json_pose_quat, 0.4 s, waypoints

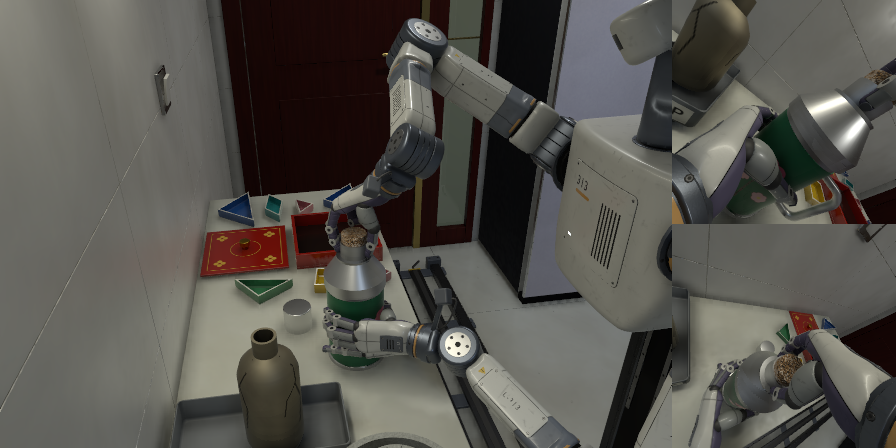R 499 -133 243, 1 2 -100, 75 -66 0, 42, tips 13 17 124, 24 73 125, 7 74 125, -10 43 56, -22 42 51. L 502 -128 114, 28 -96 -8, -96 -28 0, 96, tips 0 17 118, 21 -99 123, 3 -99 124, -14 -98 120, -30 -124 85. Base. Camera 637 697 750, -11 -87 -48, -99 15 -4
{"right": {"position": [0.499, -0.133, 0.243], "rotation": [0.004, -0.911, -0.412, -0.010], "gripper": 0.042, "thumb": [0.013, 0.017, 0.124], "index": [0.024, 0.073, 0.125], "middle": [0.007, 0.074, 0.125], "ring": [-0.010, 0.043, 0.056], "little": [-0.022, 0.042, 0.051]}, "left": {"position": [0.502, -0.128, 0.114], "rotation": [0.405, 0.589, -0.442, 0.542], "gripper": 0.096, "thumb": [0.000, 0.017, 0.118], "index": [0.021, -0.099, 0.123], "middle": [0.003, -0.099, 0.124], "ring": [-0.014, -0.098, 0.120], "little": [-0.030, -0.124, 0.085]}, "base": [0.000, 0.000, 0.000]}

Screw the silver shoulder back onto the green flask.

{"right": {"position": [0.499, -0.134, 0.241], "rotation": [-0.001, -1.000, 0.009, -0.007], "gripper": 0.027, "thumb": [0.017, 0.046, 0.117], "index": [0.022, 0.061, 0.122], "middle": [0.006, 0.060, 0.121], "ring": [-0.011, 0.042, 0.056], "little": [-0.021, 0.041, 0.052]}, "left": {"position": [0.502, -0.128, 0.113], "rotation": [0.407, 0.591, -0.441, 0.540], "gripper": 0.086, "thumb": [-0.004, -0.009, 0.122], "index": [0.020, -0.078, 0.124], "middle": [0.004, -0.078, 0.123], "ring": [-0.013, -0.078, 0.120], "little": [-0.031, -0.125, 0.083]}}
